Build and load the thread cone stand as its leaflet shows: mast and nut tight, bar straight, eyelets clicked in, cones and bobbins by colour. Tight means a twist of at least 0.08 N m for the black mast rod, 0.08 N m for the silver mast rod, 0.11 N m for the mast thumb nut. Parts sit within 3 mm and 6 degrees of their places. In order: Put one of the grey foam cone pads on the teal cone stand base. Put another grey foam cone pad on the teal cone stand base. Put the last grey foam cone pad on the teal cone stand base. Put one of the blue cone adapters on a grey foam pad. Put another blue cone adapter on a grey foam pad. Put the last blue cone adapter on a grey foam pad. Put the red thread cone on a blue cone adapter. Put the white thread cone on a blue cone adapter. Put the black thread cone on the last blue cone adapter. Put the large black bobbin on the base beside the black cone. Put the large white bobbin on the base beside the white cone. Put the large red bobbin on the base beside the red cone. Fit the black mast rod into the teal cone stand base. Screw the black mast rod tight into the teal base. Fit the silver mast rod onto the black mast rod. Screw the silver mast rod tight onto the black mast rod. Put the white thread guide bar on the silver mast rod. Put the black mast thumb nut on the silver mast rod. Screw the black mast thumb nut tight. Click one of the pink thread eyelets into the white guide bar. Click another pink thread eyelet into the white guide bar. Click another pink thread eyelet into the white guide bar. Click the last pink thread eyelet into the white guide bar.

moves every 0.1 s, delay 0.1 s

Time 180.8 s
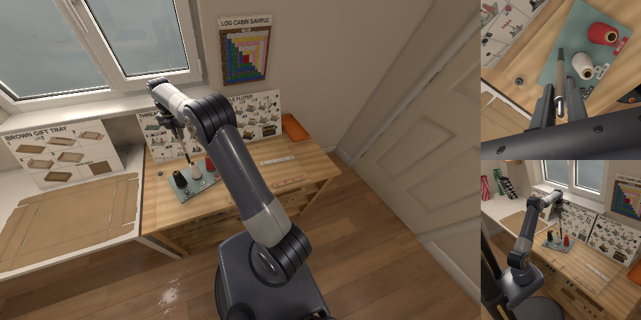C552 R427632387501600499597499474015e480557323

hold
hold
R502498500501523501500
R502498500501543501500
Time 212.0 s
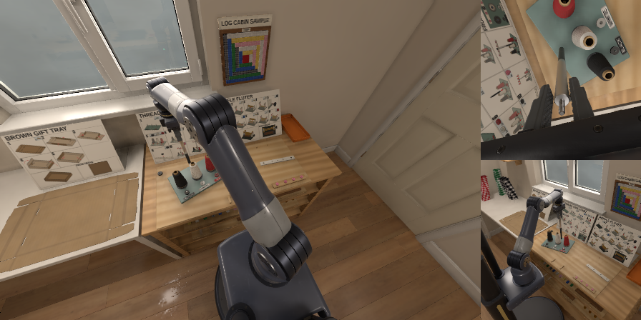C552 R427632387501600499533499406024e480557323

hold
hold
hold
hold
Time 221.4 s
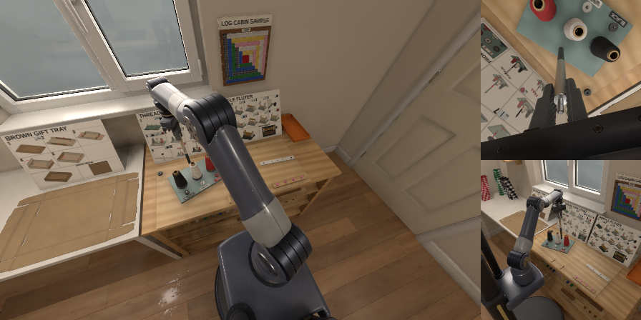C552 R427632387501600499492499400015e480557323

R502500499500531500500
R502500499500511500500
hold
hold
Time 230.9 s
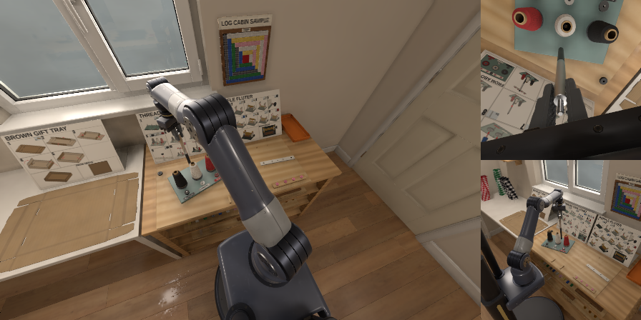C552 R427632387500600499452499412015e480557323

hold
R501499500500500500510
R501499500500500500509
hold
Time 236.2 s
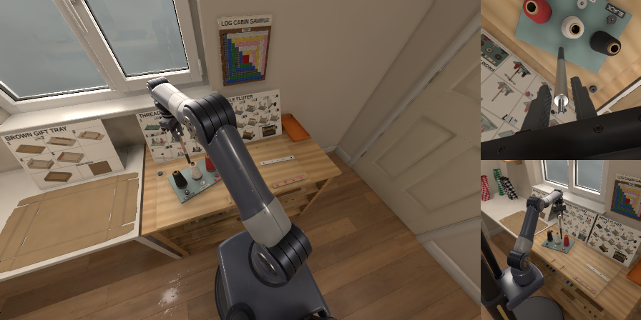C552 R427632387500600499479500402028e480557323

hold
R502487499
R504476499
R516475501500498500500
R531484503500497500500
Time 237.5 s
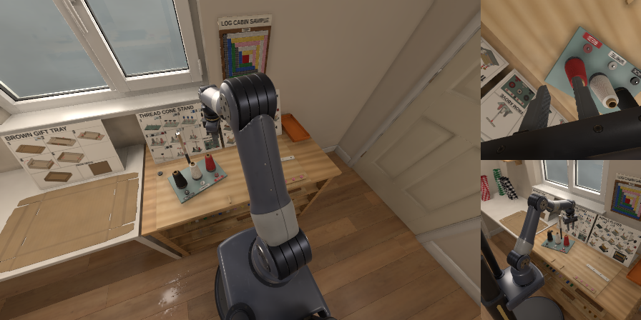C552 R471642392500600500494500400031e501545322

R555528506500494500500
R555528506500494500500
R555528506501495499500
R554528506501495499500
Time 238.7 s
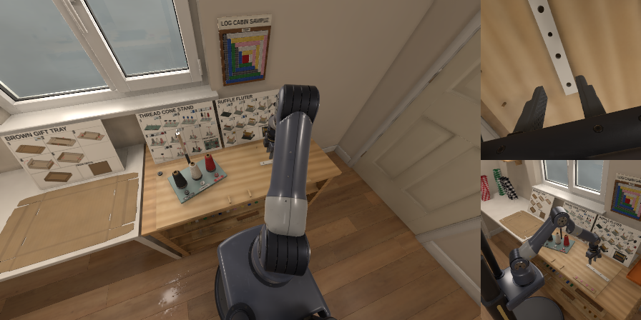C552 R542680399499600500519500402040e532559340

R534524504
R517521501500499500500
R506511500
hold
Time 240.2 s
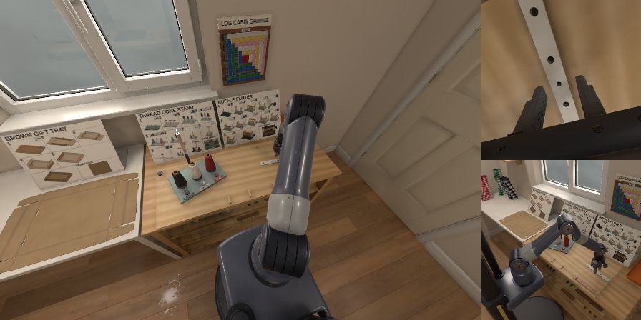C552 R554691401500600500523500403040e541569346

R499512501
R500508500
R500504499
hold
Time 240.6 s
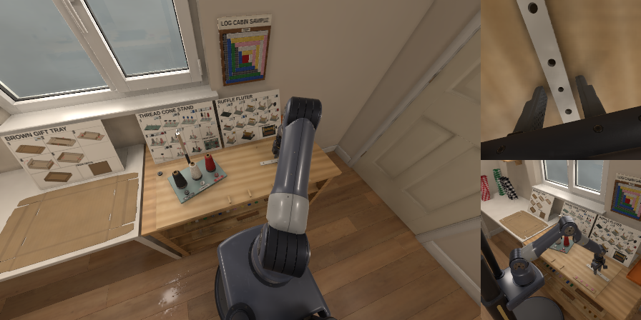C552 R554695401501600500523500403040e541572347

hold
R500499499501500500472
hold
hold
hold
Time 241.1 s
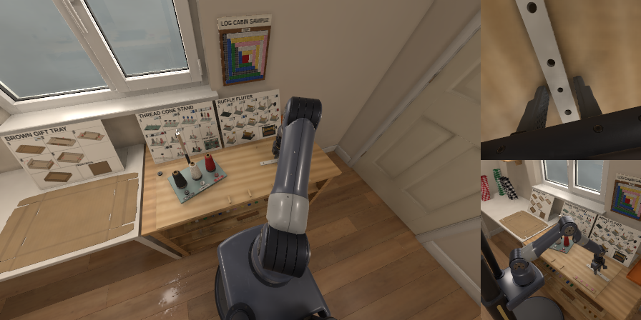C552 R554695401501600501523501403026e541572347

hold
hold
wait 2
R499488499
R494478498500499500500
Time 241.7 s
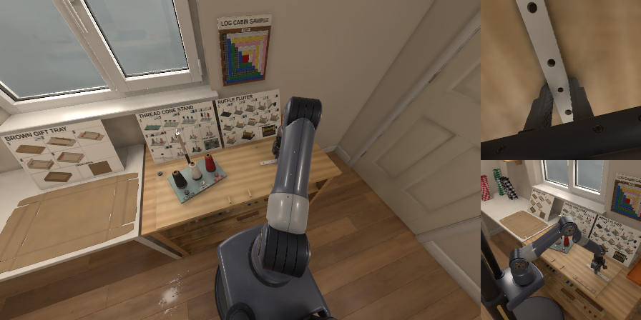C552 R553695401501600501523500403023e541572347

R478471496500497500500
R462470494499496500500
R453468493499496500500
R450468492500496501500
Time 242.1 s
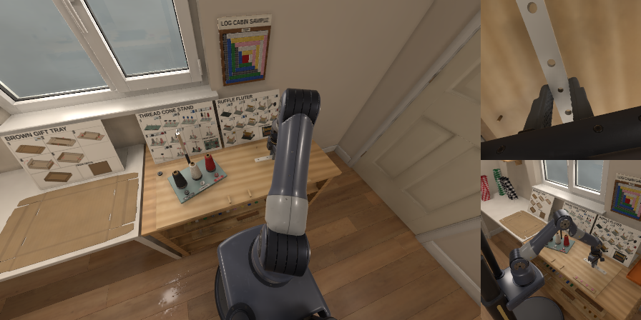C552 R539681400501600500528500404023e532560341

R450469491500495501500
R450469491500495501500
R451469492500495500500
R450469492500495500500
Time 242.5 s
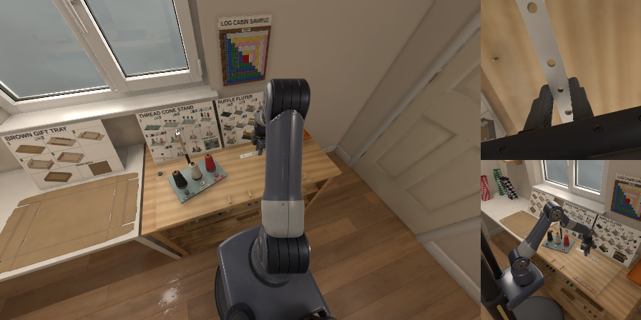C552 R520669397500600501534500406023e523553335

R450469492499495501500
R451468492499495501500
R451468492500496501500
R451469492500496500500
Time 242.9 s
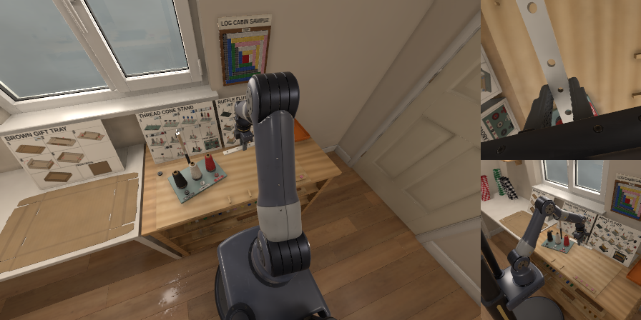C552 R495654393500600500541500409023e511546326

R451470492500495500500
R451469492500495501500
R451469491500495501500
R452469492500495501500
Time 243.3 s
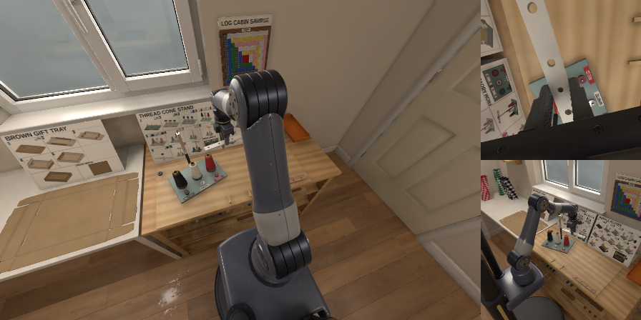C552 R477642391500600501547500412023e505544321

R451469492499495500500
R452469492499496500500
R452469492500496501500
R452469492500495501500
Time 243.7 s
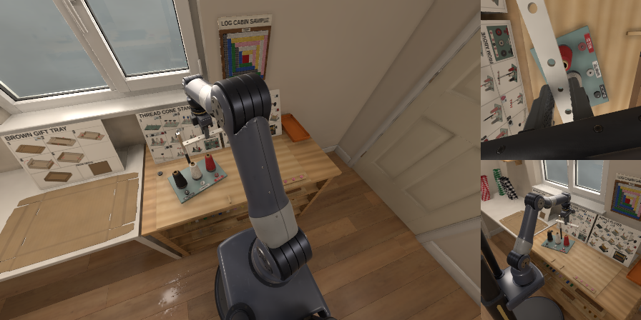C552 R455629388501600500553500415023e497544318

R453469492500495500500
R456473492500496500500
R468485494500497501500
R480497496500498501500
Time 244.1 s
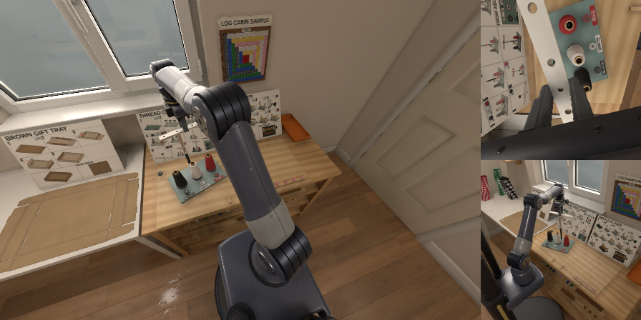C552 R433617385500600500559500419023e486549318

R493501498
R499500499
hold
hold
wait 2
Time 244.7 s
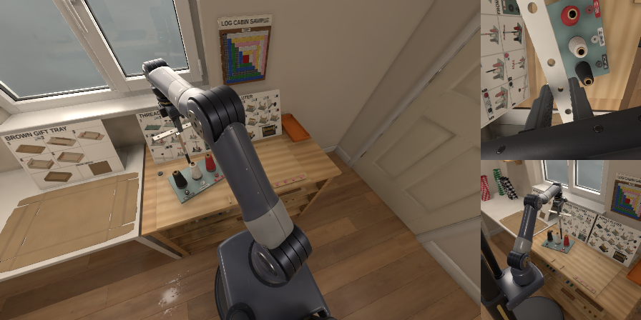C552 R431617384500600500560500420023e485550319

R503499499
hold
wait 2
R500499500
R498499501
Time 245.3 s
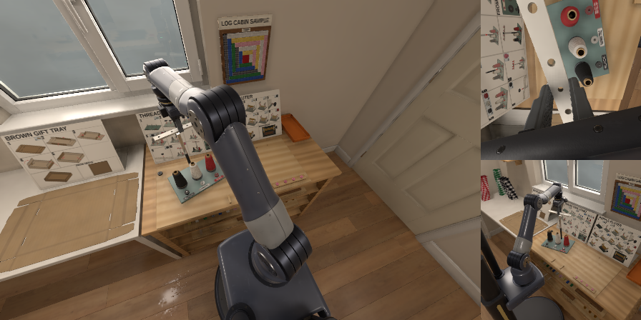C552 R431617385500600500560500420023e485550319

R497500501
R496500502
R496500502
R497500501
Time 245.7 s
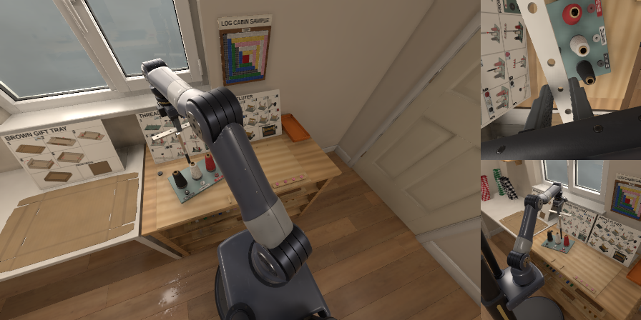C552 R429618386500600500560500420023e484552320

R497500501
R496500502
R497501501
R498502501
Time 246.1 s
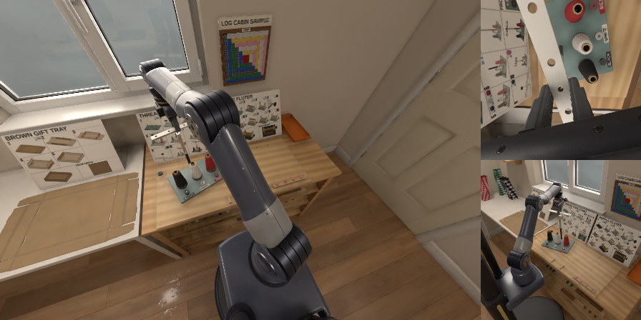C552 R427618386500600500560500420023e482554321

R500504500
R501505500
R501504499
R501504499
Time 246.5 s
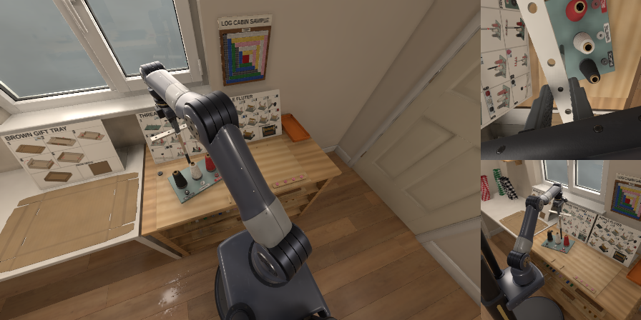C552 R427620387500600500560500420023e482555322

R501504499
R501505499
R502505499
R502504499
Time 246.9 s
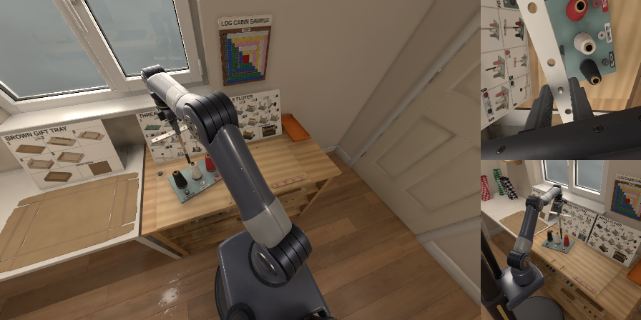C552 R427623386500600500560500420023e481555322

R502502500
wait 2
R501499499
hold
R501499499500500500513
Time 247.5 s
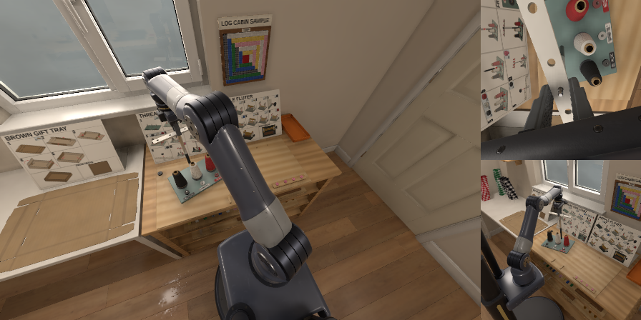C552 R427624387500600500560500420023e481555322

hold
hold
hold
hold
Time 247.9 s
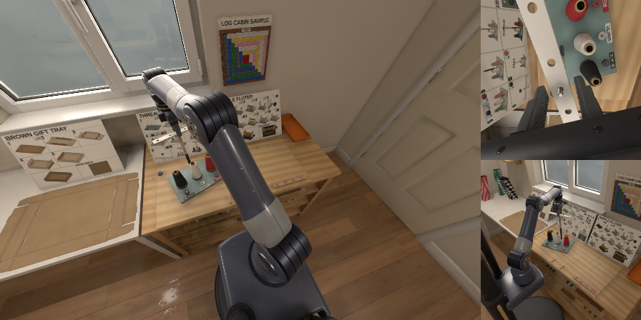C552 R427624386500600500560500420036e481555322

hold
R502490499500500500503
R502481499500500500506
R502478499
R501481499
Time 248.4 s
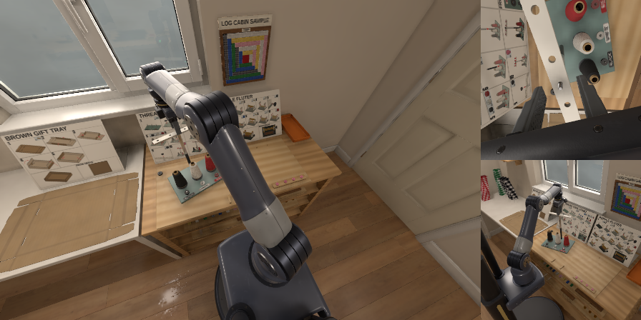C552 R427618386500600500560500420042e482555322

R501488499
hold
hold
hold
B500504500
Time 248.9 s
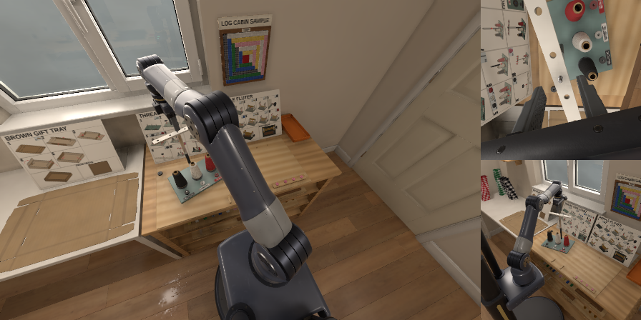C552 R427615386500600500560500420042e482555321

B500515500
R500499499 B500530500
B500544500
B500552499
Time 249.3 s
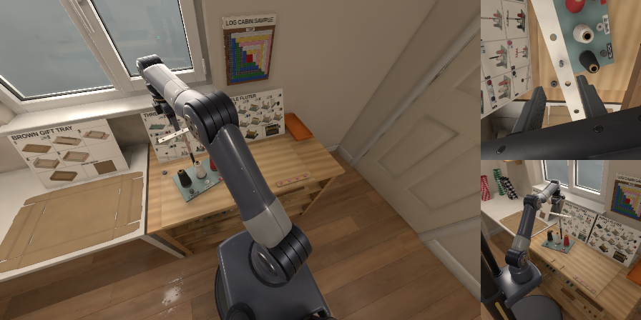C552 R427613382500600500562500421042e486553319

B500555499
B500552500
B500544500
B500531500
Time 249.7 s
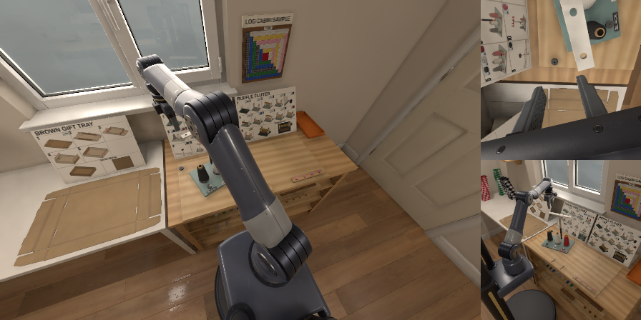C552 R426614388500600500560500420042e482554323

B500516500
hold
hold
hold
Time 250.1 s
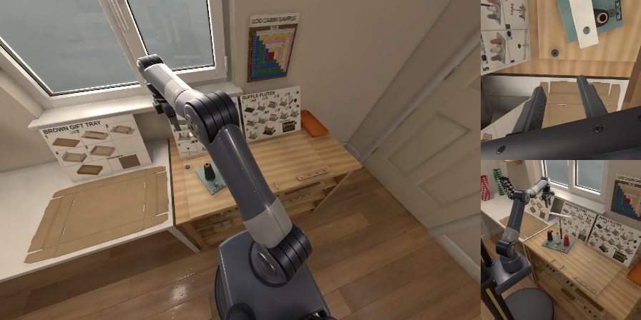C551 R432614388500600500560500420042e487554323

hold
R496507501502500498500
R491516503504500496500
R487528504504500494500
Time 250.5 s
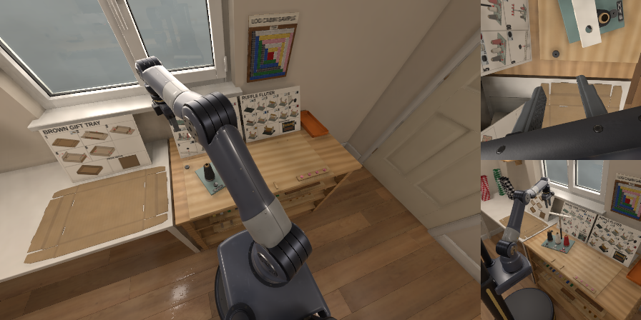C551 R426617388503600503560500420042e481555323

R487538504504500494500
R489544504504500496500
R493544502503500497500
R498542501
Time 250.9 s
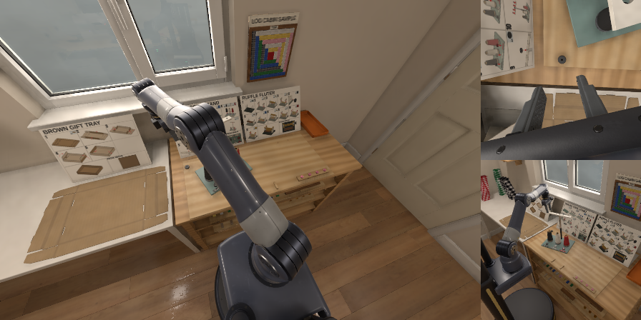C551 R422633389510599507560500420042e475562325

R499541500501500500500
R500540499
R500539499
R501540500
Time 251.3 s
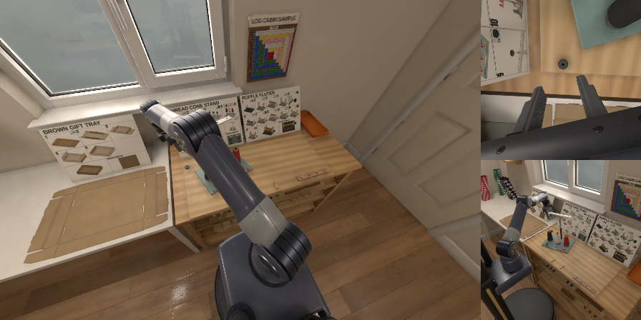C551 R421652390511599508560500420042e472567327

R502541500
R501539500
R501540499
R501540499
